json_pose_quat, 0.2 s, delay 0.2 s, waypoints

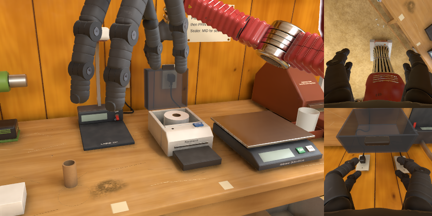R 706 -586 1047, 35 -34 -87, 70 71 0, 88, tips 19 -52 147, 18 52 147, -18 52 147, -18 -52 147. L 429 70 1166, 0 0 -100, 0 -100 0, 126, tips 18 74 147, 18 -74 147, -18 -74 147, -18 74 147. Camera 282 330 1243, 39 -85 -36, -90 -43 3
{"right": {"position": [0.706, -0.586, 1.047], "rotation": [0.233, 0.368, 0.895, -0.096], "gripper": 0.088, "thumb": [0.019, -0.052, 0.147], "index": [0.018, 0.052, 0.147], "middle": [-0.018, 0.052, 0.147], "ring": [-0.018, -0.052, 0.147]}, "left": {"position": [0.429, 0.070, 1.166], "rotation": [0.000, 1.000, 0.000, 0.000], "gripper": 0.126, "thumb": [0.018, 0.074, 0.147], "index": [0.018, -0.074, 0.147], "middle": [-0.018, -0.074, 0.147], "ring": [-0.018, 0.074, 0.147]}}

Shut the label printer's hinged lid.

{"right": {"position": [0.725, -0.606, 1.004], "rotation": [0.238, 0.368, 0.894, -0.098], "gripper": 0.087}, "left": {"position": [0.428, 0.071, 1.166]}}
